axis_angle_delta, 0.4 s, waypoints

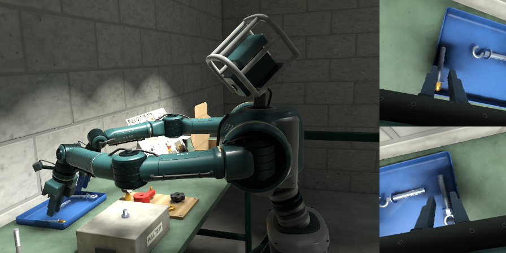R 693 -122 57, 41 -7 -91, -16 -99 0, 28. L 687 97 56, 40 -8 -91, -13 -99 3, 21. Base. Camera 77 1103 509, 15 -97 -18, -99 -15 -4

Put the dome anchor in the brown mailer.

right position: -0.2 -0.1 -1.0; rotation: 0.81 0.13 -0.57 0.1
left position: -0.1 -0.2 -1.0; rotation: 0.38 -0.33 0.86 0.1
base: 0.0 0.0 0.0
